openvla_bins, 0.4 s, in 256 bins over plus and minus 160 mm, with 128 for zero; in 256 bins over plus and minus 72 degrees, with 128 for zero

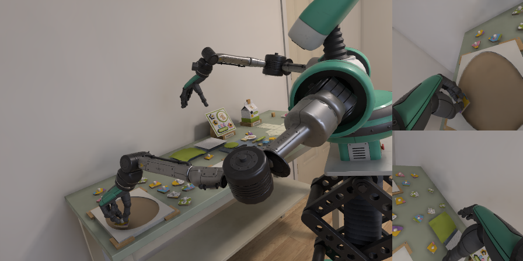R -8 -113 1205, 17 94 28, -85 0 52, 96, tips 15 -12 123, 21 106 124, 4 106 125, -13 107 122, -28 104 102. L -231 274 856, 17 95 28, 95 -8 -31, 5, tips 15 -37 124, 24 -56 125, 6 -58 125, -10 -41 61, -21 -40 56. Base. Camera 1354, -17 -94 -28

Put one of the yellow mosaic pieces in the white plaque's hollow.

128 128 128 128 128 128 255 128 128 128 128 128 128 128 128 128 128 128 128 128 128 128 129 136 128 128 128 128 0 128 128 128 128 128 128 128 128 128 128 128 128 128 128 128 128 128 128
